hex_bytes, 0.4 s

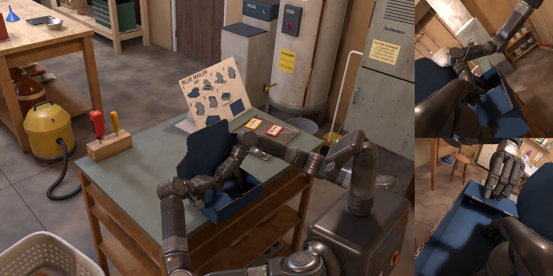R 103 995 1121, 9 99 -14, -85 0 -53, 85, tips 15 -3 124, 21 97 126, 4 97 125, -13 97 122, -25 87 108. L 28 935 1007, 27 92 28, -65 38 -66, 59, tips 16 -15 124, 21 -99 126, 4 -79 125, -12 -84 122, -27 -85 110. Base. Camera 1874, 1 55 83, 100 -2 0

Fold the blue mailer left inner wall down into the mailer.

7FF7FB80080080080010F8008008008008008007F47F580C8008008008047F580E80A84888C5B580B8446517F4825803800800800802842800801850800800800800800800800
